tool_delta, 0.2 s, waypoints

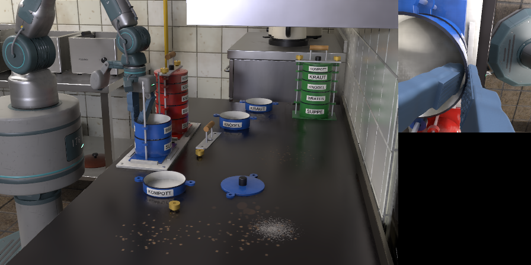R -186 412 1328, 0 100 0, -90 0 43, 3. Base. Camera 505, 0 32 95, 100 0 0

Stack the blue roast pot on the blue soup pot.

R501500500500500500512 B500500500
